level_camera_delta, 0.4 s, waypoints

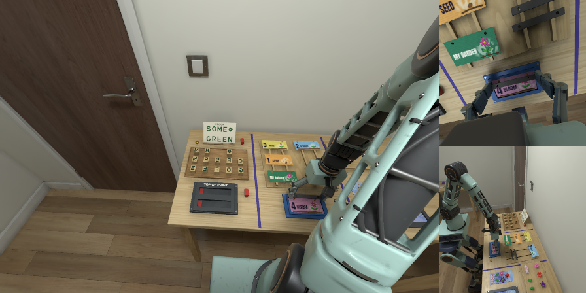R 331 636 327, 0 100 0, 100 0 -6, 109. Base. Camera 681, 0 74 67, 100 0 0

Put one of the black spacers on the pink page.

R499505499500500500494 B500500500
